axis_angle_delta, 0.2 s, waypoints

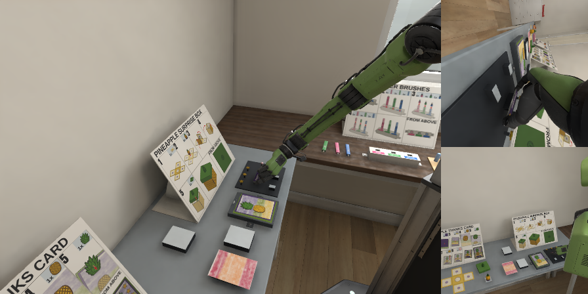R 213 -565 27, 52 -53 -68, 73 69 2, 46, tips 15 5 124, 15 88 125, 6 44 70, -10 40 63. Camera 745 150 728, -38 -76 -53, -89 45 -2

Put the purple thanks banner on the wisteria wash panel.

position: 0.1 0.1 0.9; rotation: 0.43 0.78 0.46 2.2; gripper: 3.1; thumb: 0.0 0.6 0.0; index: 0.0 -0.6 0.0; middle: 0.0 0.0 -0.2; ring: 0.0 0.1 -0.3
